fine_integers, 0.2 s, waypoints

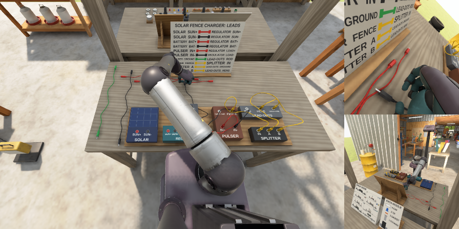R 656 62 885, 0 0 -100, 10 -100 0, 13, tips 17 27 106, 17 66 108, 7 44 74, -10 40 66, -22 39 60. Base. Head 0 62. Camera 7 155 1642, 47 0 -88, 0 -100 0
65569,6208,88463,-31355,-1497,66,1300,1684,2708,10648,1731,6644,10763,657,4373,7396,-971,4007,6604,-2166,3941,5951,0,0,0,-8,10810

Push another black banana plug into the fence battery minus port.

66892,6394,85358,-31375,-1223,87,1351,1685,2702,10649,1697,6707,10761,656,4379,7411,-976,4008,6617,-2150,3941,5955,-3,17,-1,-7,10808
